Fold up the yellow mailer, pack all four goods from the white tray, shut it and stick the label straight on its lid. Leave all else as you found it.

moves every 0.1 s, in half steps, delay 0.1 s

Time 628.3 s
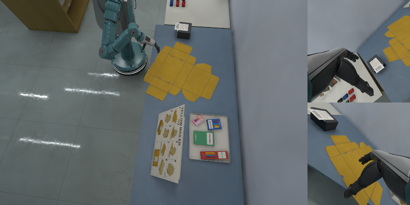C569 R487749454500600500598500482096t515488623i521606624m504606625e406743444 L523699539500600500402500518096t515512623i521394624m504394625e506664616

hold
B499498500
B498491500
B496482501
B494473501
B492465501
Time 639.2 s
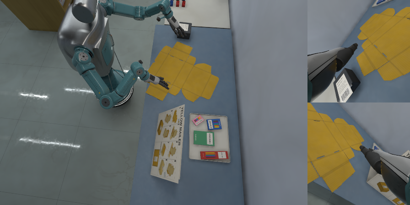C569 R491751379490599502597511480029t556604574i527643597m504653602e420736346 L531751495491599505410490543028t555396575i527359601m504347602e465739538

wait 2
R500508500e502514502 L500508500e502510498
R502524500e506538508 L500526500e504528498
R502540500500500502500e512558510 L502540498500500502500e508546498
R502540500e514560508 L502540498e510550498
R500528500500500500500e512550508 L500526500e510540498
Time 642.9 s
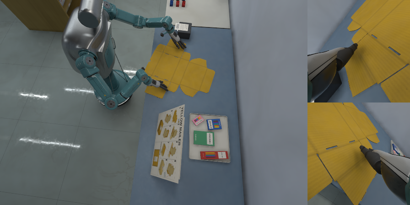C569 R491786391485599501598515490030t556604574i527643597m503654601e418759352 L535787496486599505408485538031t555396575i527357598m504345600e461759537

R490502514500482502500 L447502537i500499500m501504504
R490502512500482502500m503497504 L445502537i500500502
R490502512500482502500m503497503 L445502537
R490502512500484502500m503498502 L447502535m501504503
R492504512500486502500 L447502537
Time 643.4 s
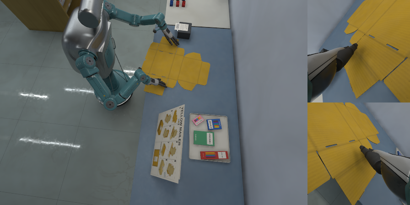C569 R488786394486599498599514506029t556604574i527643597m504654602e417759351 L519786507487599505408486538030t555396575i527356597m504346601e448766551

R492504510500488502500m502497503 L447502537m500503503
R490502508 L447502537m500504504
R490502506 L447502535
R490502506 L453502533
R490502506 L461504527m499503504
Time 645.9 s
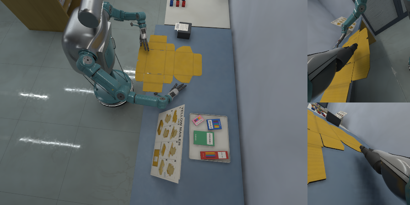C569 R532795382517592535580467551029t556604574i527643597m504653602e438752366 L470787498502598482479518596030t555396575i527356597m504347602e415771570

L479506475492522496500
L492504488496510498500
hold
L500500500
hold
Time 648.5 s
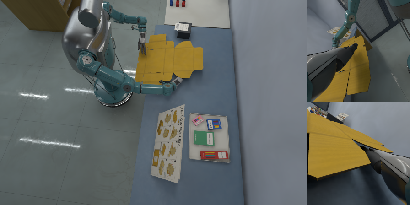C569 R541796409515591538579466551029t556604574i527643597m504653602e447750381 L470789492500597475484525596029t555396575i527356597m504349604e416774565

L545496471484470514500e509526460
L545498469484470514500
L547498469484470514500
L545502469484472512500
L533520475488480508500
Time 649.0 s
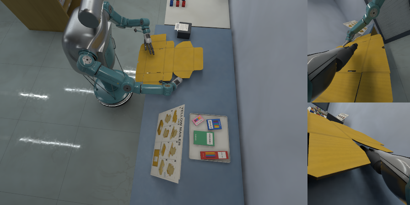C569 R541796409515591538579466551029t556604574i527643597m504653602e447751381 L481788484496593462459533585030t555396575i527356597m504347602e419778557

L518540486494488504500
L508550494
R498498502502500500500 L502552498500498500500
R498486512512500498500 L500552500
R499472520524498495500 L498550500m499502503
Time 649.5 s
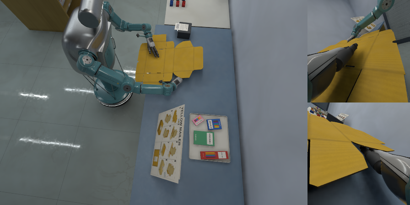C569 R541796409515591539579466551029t556604574i527643597m504653602e447751381 L486797480497590456449536578031t555396575i527356597m506344598e417782552

R497462528532496493500 L498538500i500499499m497506508
R493458530536494493500 Lm497509512
R483454526534488491500 L496518500i498503504m496509513
R471450523528482489500 Li498504505m496511515
R456450515516474498500 Li498505506
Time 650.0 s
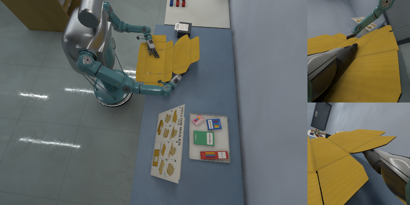C569 R538785417517575564573446543029t555604575i527643597m504653602e444755381 L487802480499589453449540576036t555396575i528352591m506338591e414782551

R446452509504468504500 Li498505506m495511514
R446460503496464508500 Li498506507m495512515
R448470499490464510500 Li498507507m495513515
R452474495484466510500t502499499 Li498507508m495513515
R448480495482466510500 Li498506507m495514516
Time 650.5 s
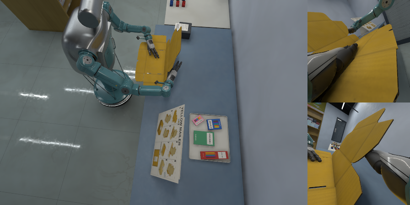C569 R524774419494575566560450562029t554604574i527643597m504653602e445751377 L487802480499589454450540577034t555396575i527354593m505341594e414782551

R440486500484468510500 Li498506507m495515516
R432492500484472510500t501500500 Li499507507m495516517
R424502502486480512500t503499500e469522467 Li499507508m495517518
R418510504488488514500e455534463 Lm495518518
R414520504490494518500t502499500e445544463 Lm495518519
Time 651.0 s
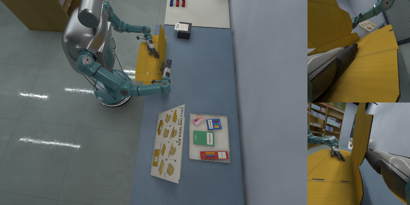C569 R507772418474581552548464580028t553605574i527643597m504653602e442752372 L487801480500588453450540576033t555396575i527355595m505342596e414782551

R416528506493500520500t502499501e441546468 Li498507508m495519519
R428532506495504520500t503499501e441540472 Li499508508m495520519
R440530504496506516500e449530479 Li499508508m495521520
R466520503t503499501e468518487 Lm495521520
Li499507508m495521520
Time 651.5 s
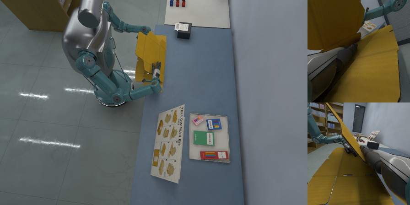C569 R485779419460579547553479582029t556604574i527643597m504653602e426763363 L487801480500588453450541576031t555396575i527357597m505344598e414782551

Rt504498500 Li499507508m495522520
R502502500500500502500t501499500 Lm495523521
Rt501499500 Li499507507m495524521
Li499506506m496524522
R514494500502498496500t501499501 Lm496525522
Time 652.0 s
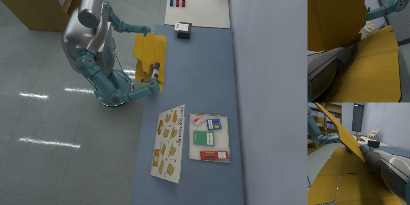C569 R485779419460578547554479582030t557603574i527643597m504653602e426763363 L487801480500588452450541576031t555396575i526357598m504344599e414783551

R536482497502494490500t501500501
R562472496504494484500 Lm496526522
R582468496508498482500 Lm496527523
R592474496510504482500t497501500
R594482496512512482500t497501500 Li499505505m495528523
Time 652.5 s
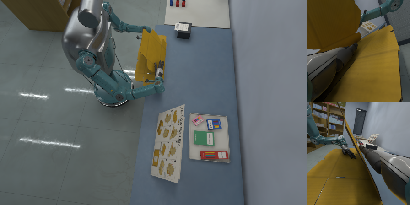C569 R499773418467580550549469582030t559603575i527643597m504653602e438756370 L487800480501588452450542576030t555396575i526358598m505345600e414783551

R588492492512520482500t497501500
R576500484510526484500 Li500504504
R547504463506526488500t501499500 Lm496529523
R508500434502522494500t501500500
R480498413498520500500t499500500 Li500503503m495530524
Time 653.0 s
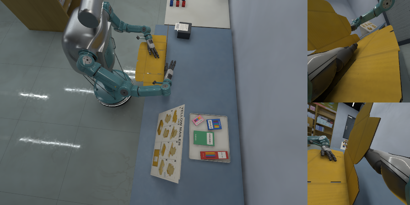C569 R517772415486579560556457570029t555604574i527643597m504653602e443752373 L487800480501588452450542576030t555396575i527358598m505345600e414783551

R466496407496516504500t499501500
R460494409494514508500t500500499
R456492411494512510500t501500500 Li499502502m495531524
R460492421496510510500t501500500e457490449 L494518502
R466492435498508510500 L498502496
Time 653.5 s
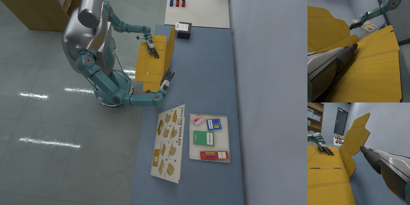C569 R507770389492581559569462562029t555604574i527643597m504653602e428754356 L487800479501588452450542576030t555396575i526358598m504345600e414783551

R463492461498504514500 L502482492
R450488487499500522500t501499500 L502466492i501498498m497528520e532496493
R434486506501496530500 L496460508508504508500i501497497m499527517
R424482514501496534500t499500500 L487460540502508506500m500519511
R423480520501496536500t499500500 L480470573498512506500m500509505
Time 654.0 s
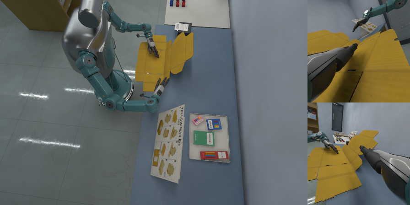C569 R493767383477578558576477561030t556604574i527643597m504653602e418754348 L487791480497589455450538578017t555396575i527357598m501372622e418781553

R425482522501496538500 L474486593494514504500m501495498
R439488538501498538500 L473498601492516502500m503478486
R460496561499502538500t501500500 L471502605490516502500m503478485e465478545
R478504585497504536500 L471502605490516502500m503483487e471480537
R493508598497506534500 L471502605490518502500m501490491e477478533
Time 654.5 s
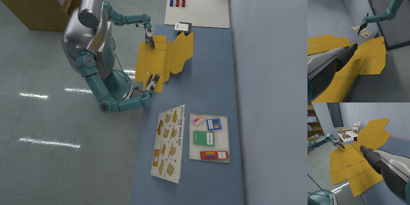C569 R477763391455568557579501562029t555604574i527643597m504653602e414754346 L480789502490586450458542581024t555397575i527357597m503359614e412776564

R501512604495508532500 L465508599488520502500m501493492
R503514606495508532500 L452520587486522502500
R505514606495508532500 L442530576482522502500
R507512606495508532500 L436536566480524503500
R507512596497508528500 L437536556480524503500m500499500
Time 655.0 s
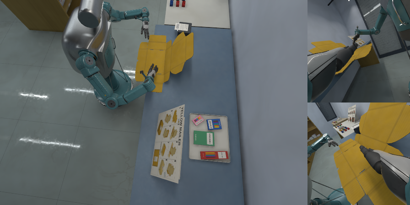C569 R476765419439554557578528556029t556604574i527643597m504653602e422758354 L469792525480579442472552580029t555396575i527357597m505347602e405771570

R506510578497508524500 L447530543484520504500e494484518
R505508550498506516500 L465520529490514502500e499482522
R503504522498502506500 L484510514e500488514
hold
R500500500 Lm500500499
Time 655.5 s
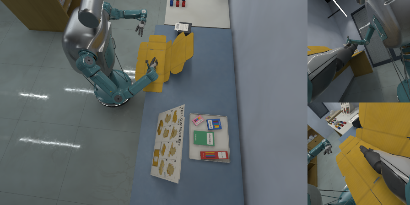C569 R477767436433544559574544551029t556604574i527643597m504653602e430760364 L457798535471571436482562576030t555396575i527357597m505346602e403769574

hold
R500504502 L498506498m500500499
R500518510 L490528490496500502500e498498502
R502534518500498500500 L482554482494502502500e498504496
R500538516 L479570471494502500500e497518480
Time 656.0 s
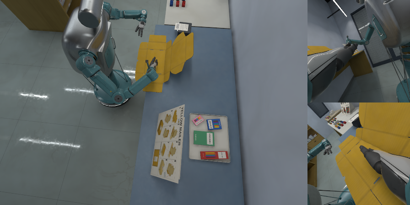C569 R477769437433545559574544552029t556604574i527643597m504653602e430761365 L456802534470569435482563576029t555396575i527357597m505347601e403769574

R498534510 L481570454492500500500m500500501e497528466
R494530504 L486542430494500500500
R492532502 L494516410
R492534502m496499501 L499500402498502500500
R490536502498498506500m489499502 L499498400496500500500
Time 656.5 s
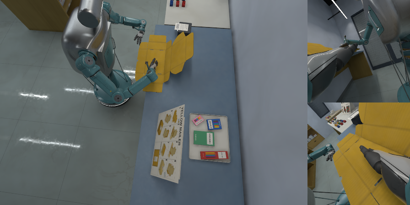C569 R476776439434546560575540552030t556604574i527643597m515654600e427764366 L452813516469566432482566573030t555396575i527357597m505346602e401776564

R492530504m485499503 L501498400496500500500
Rm482499503 L501498400
Ri498500500m479497505 L501498402496500500500
Rm478498503 L501498404496500500500
Ri498500500m476496505 L502498416
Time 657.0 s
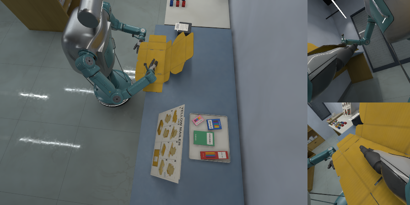C569 R476778439436547561577537552030t556604574i528643597m518655599e425765365 L452812490468564430483568571029t555396575i527357597m505347602e401782553

Rm475497504 L502496434498500500500
Rm474495505 L499486462498496500500
Rm473495505 L496474486498494500500
R494520500m472494506 L494466498500492500500
R490522500m471493506 L498464500500490500500m500499498
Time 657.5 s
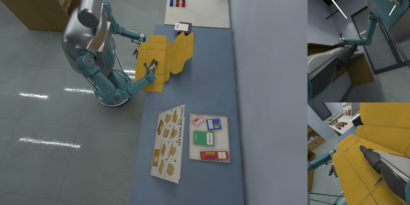C569 R476778439436547561577536553030t556604574i527642597m515655599e425765365 L451808478470564429481569570029t555396575i527357597m504347603e398784550

R488522500m471493506 L500460498502490500500m500499498
R486522500m469491507 L506454498504488500500m501498498
R482520502m468490508 L512450500508488500500m502496495
R480522501i500501499m467489509 L520448501512488500500
R482522500m466488510 L530450501516488500500m501494492
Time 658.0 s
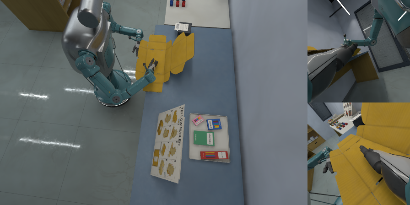C569 R474778440437548561578535553032t556604574i527643597m515659594e423766364 L453797478477568430474565572027t555396575i527357597m505351607e395782554

R484522500m464487511 L538454501518488500500m500494493
Rm463486512 L546460503518492502500
Rm463481517 L552468503518496502500m498494493
Rm465483514 L558480504518498502500m497493492
R492522496m465482515 L560490506520502503500m496494493
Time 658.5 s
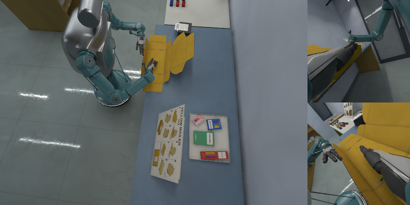C569 R473778440437548561577535553033t556604574i527643597m512660592e423766364 L463788479481579442469551580028t555396575i527357597m508350604e409780558

R496522496m466478518 L562498510520506503500m495494493
R500520496m466479517 L560506514518508502500m494495494
R500522496m466478518 L552514517514506500500
R498522498m466478517 L542518515512506498500m493496495
R496522498m466478517 L534520511510506496500m492497496
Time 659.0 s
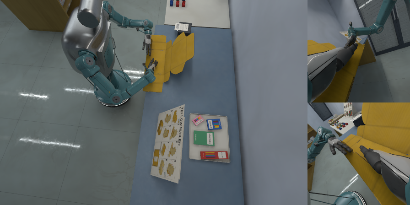C569 R475778440437548561577534553031t556604574i527643597m512656597e424765365 L477788482477587455475539589031t555396575i527357597m509343597e426776557

Rm467477517 L530520509510504496500m492498497
R492524498m467476517 L520516507m491500500
Rm467476517 L508508504m488502503
R490522498m467476517 L482496496496490508500m487503505
R490520498 L456486489486482512500m486504505
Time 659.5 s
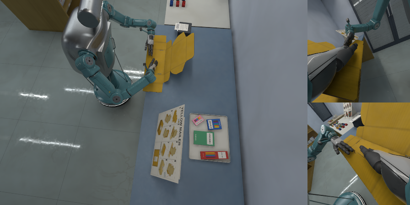C569 R476778440437548561578534553030t556604574i527643597m512653601e425765365 L480789483479589459480537591032t555396575i527357597m510341594e427776557

R490518500m467476516 L434488484478480511500m487504505
R490516500 L419498482474484507500m491505505
R490516498 L412512488476488511500m494505506
R492516498m469478514 L412522498478492517500m498505506
Rm471479513 L431518524487494524500m501505506
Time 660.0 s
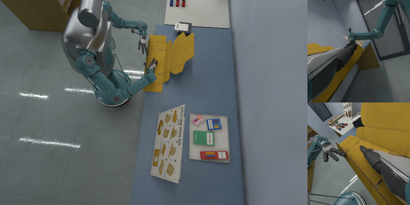C569 R476777440437548561577535553029t556604574i527643597m510652604e426765365 L463787479480578441467551580030t555396575i527357597m497345599e407779559

R490520498 L453508549497494532500m502506507
Rm471481511 L470494565503496534500m507500500
L478488569505496536500m506498498e477470541
Rm471482510 L482486571505496536500m505497497
Rm471483510 L484486568505494534500
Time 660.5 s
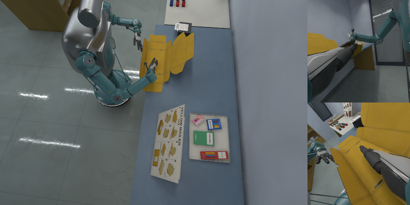C569 R477776440437548561577535553028t556604574i527643597m508650605e426765366 L450786493462567437448541575029t555396575i527357597m503348603e391772569

Rm471484509 L486486562505496532500
L489488552505496526500
Rm471485509 L495492530502498516500
Rm470485508 L498498510
hold
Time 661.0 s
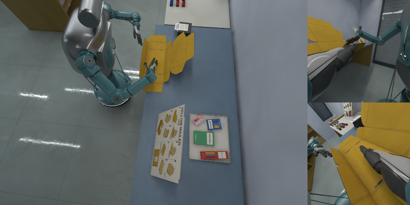C569 R476776440436548561577535553028t556604574i527643597m508651604e426765366 L446783505451560437438527574030t555396575i527357597m504346602e389766575

Rm470486508
Rm470486507
hold
Rm470487507
L504502500
Rm470487507
Rm470487507 L502502500
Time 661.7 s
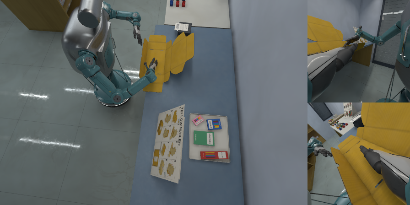C569 R476776440436547561577535554029t556604574i527643597m508652604e426765366 L446783506451560437438527574030t555396575i527357597m504346602e389766574

Rm470488506
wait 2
Rm470489506 L496494510502496516500
Rm470489505 L493486522505492530500
L493480528505490534500
L495480526505488534500
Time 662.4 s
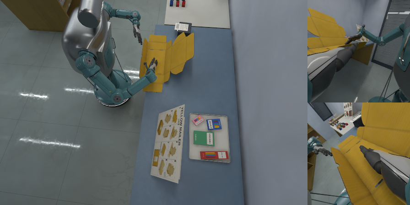C569 R476776440436547560577535554029t556604574i527643597m508652603e426765366 L445780509444553436431514571030t555396575i527357597m504346602e388763578

Rm470489505 L497480526505488534500
L501480524505490534500
L518482518505492532500
L538484507503492528500
L558486496503494522500
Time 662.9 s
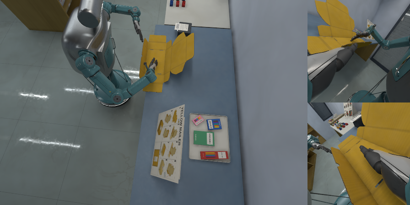C569 R476776440436547560577535554029t556604574i527643597m508652603e426765366 L447774514437538432424490565030t555396575i527357597m504346602e391757583

L572488490502500514500
L578492484502510508500
L577494478502520504500i500499499
Rm470489506 L571496468500524502500
L559498456500526500500
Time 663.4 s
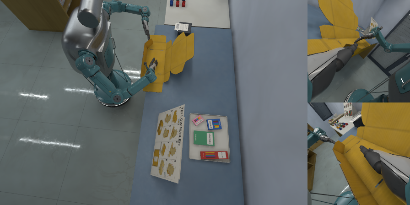C569 R476776440436548560577535554029t556604574i527643597m508652603e426765366 L465772510427533441434483573029t555396575i527356597m504348604e418758581

L539502445500524498500m500498498
Rm469490505 L520504441500522498500m500498497
L501510444500522498500
L485516448500520498500m500499498
Rm469491504 L475520461500518500500m500500499
